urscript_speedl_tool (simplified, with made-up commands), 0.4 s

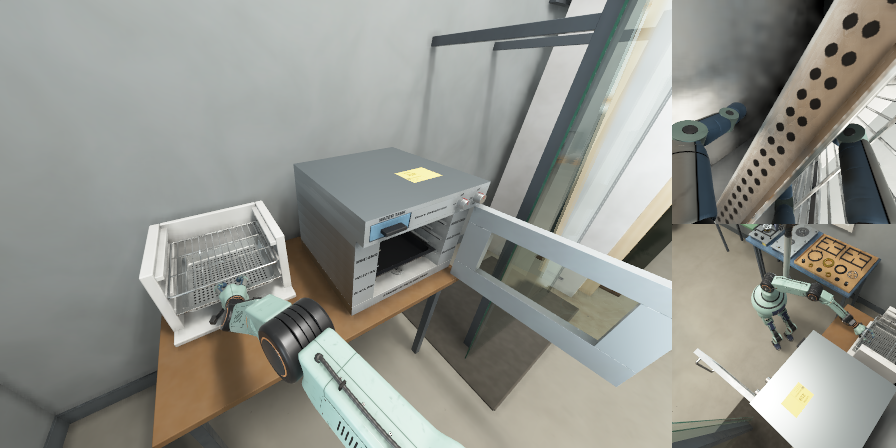R -393 680 609, -45 37 81, -18 -93 32, 59, tips 0 -56 147, 24 14 147, -24 14 147. Base. Head -17 33. Camera 769, 0 55 84, 100 0 0

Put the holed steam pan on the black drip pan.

speedl(in_tool([0.000, 0.000, 0.030, 0.00, 0.00, 0.00]), a=5)
rq_move(168)
set_thumb([0.000, 0.000, 0.000])
set_index([-0.014, -0.008, 0.000])
set_middle([0.014, -0.005, 0.000])
set_base([0.000, 0.000, 0.000])
set_head([0.00, 0.00])
